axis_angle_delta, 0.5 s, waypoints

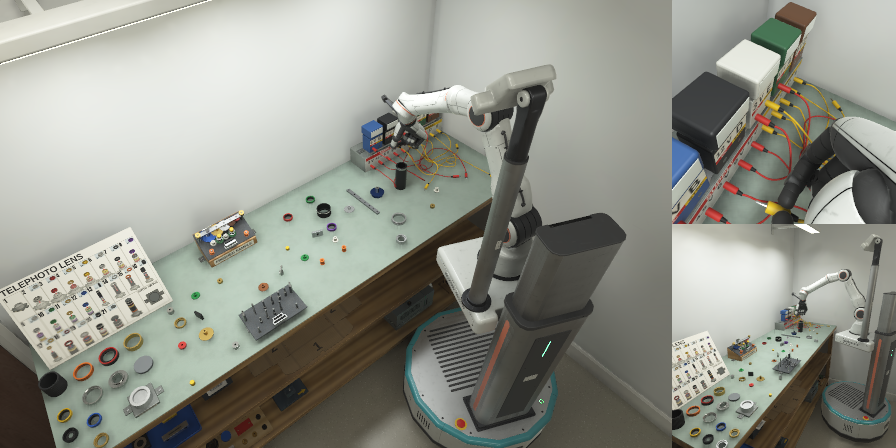R 710 151 966, 14 37 -92, 43 -86 -28, 0, tips 25 53 154, 27 79 157, 9 64 89, -15 61 79, -31 59 72. Base. Camera -741 688 2110, 69 -11 -72, -23 -97 -7

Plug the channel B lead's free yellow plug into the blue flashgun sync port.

position: 1.1 2.6 -4.0; rotation: 0.17 -0.26 -0.95 4.0; thumb: 0.1 1.0 -0.5; index: 0.1 -0.9 -0.5; middle: 0.0 0.0 0.0; ring: 0.0 0.0 0.0; little: 0.1 0.0 0.0
base: 0.0 0.0 0.0
